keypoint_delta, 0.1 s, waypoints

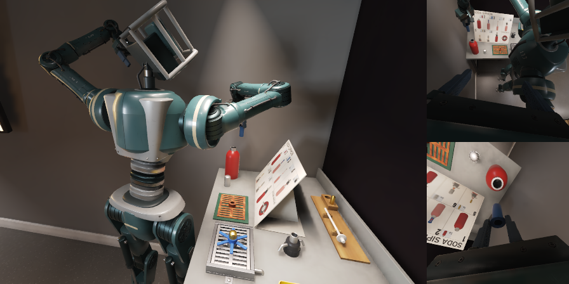R 171 251 1083, 22 97 14, -55 1 83, 31. L -362 -45 1004, 62 75 -26, -40 2 -91, 110. Base. Camera 573, 1 31 95, 100 -4 0

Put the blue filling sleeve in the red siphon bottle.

R491535504497499508501498497 L500500500 B500500500
